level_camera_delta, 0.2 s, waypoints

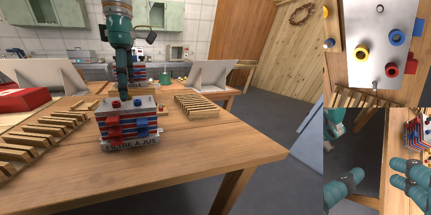R 285 -27 -29, -69 68 25, -28 -57 77, 30, tips 0 -24 145, 12 23 147, -12 23 146. L -98 78 295, -4 100 1, 21 2 -98, 126, tips 0 75 146, 12 -74 147, -12 -74 147. Base. Head 28 27. Camera 254, 0 45 89, 100 0 0

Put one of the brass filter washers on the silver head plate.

R500500500500500500501t500500500i500500500m500500500 L500495502500498500484t500488500i500512500m500512500 E499499
